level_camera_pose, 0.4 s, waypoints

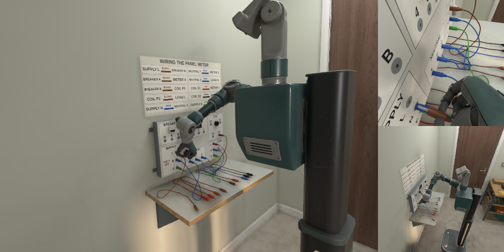R -62 317 991, -57 79 22, 73 37 58, 1, tips 19 35 106, 20 56 108, 6 45 63, -10 43 56, -22 42 51. Base. Camera 474, -1 15 99, 100 6 0
R485579498443579522573537558001t500500500i500500500m500500500r500500500l500500500 B500500500

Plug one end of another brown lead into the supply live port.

R484579499443580520572537559000t502513493i501489493l501499500
